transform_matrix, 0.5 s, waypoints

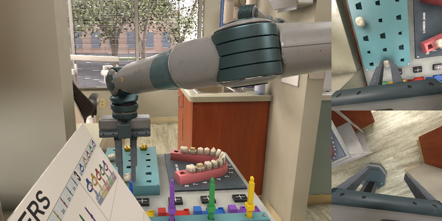R 477 -212 228, 0 0 -100, 0 -100 0, 128. L 642 476 20, 0 0 -100, -86 -50 0, 22. Base. Camera 246 1055 374, 42 -87 -24, -90 -44 0
right matrix: 1.000 0.000 -0.002 0.477 0.000 -1.000 0.000 -0.212 -0.002 0.000 -1.000 0.228; gripper: 0.128
left matrix: 0.503 -0.864 0.001 0.642 -0.864 -0.503 -0.003 0.476 0.003 0.001 -1.000 0.020; gripper: 0.022
base: 0.000 0.000 0.000

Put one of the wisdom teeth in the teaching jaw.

right matrix: 1.000 0.000 -0.001 0.476 0.000 -1.000 0.000 -0.212 -0.001 0.000 -1.000 0.228
left matrix: 0.596 -0.803 0.002 0.641 -0.803 -0.596 -0.005 0.467 0.005 0.001 -1.000 0.065; gripper: 0.020
